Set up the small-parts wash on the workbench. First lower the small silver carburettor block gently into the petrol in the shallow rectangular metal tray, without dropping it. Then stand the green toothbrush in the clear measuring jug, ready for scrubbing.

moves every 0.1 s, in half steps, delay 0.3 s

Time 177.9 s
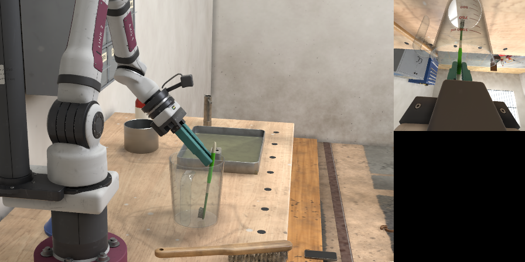C517 R513620576567572485522500598010

R498496500500500498500
R494492501
R488482503497498497500
R479470505495498495500
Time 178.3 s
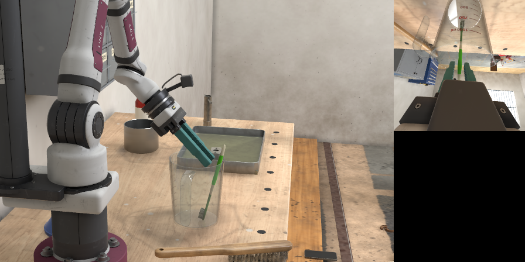C517 R513620576567572485522500598022

R467454508494500493500
R455438509496502493500
R447430511499502496540
R445428511504504501540
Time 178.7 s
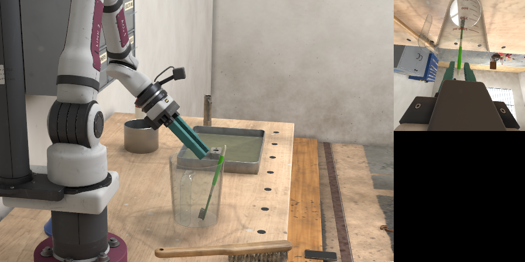C517 R509615577570570484521502598022

R451440512507502502540
R463456509507500502540
R477470506507500502532
hold
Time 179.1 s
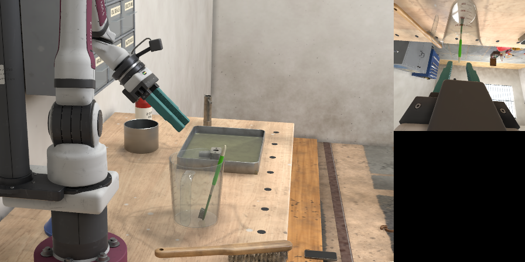C517 R498600580571569484522499598041

hold
hold
hold
hold
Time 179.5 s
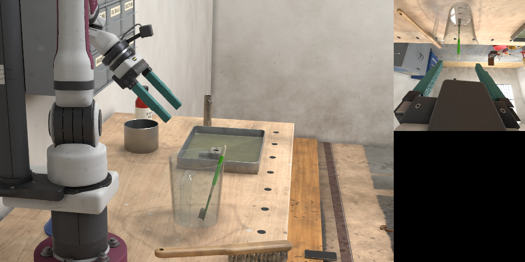C517 R493595581570570487522496598080

hold
hold
hold
hold
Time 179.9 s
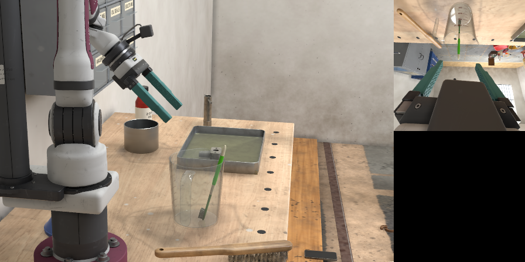C517 R493595581570570487522496598080

hold
hold
hold
hold
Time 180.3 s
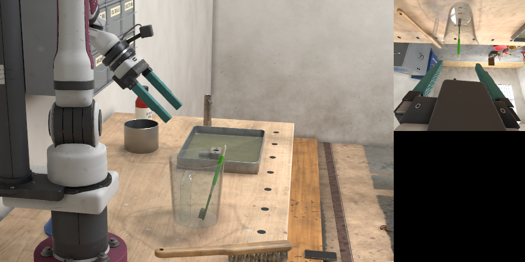C517 R493595581570570487522496598080

hold
hold
hold
hold
